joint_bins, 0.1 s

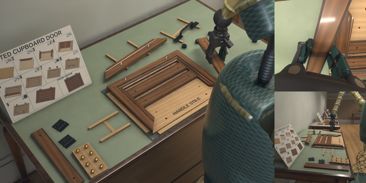R joints 150 27 -5 131 -59 -24 58, 526 -363 85, 1 0 -100, 36 93 0, 56. Torso joints 606. Base. Camera -433 893 1361, 55 -44 -70, -62 -79 1

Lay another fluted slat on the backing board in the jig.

126 114 132 133 140 138 152 101 128 128 128 128
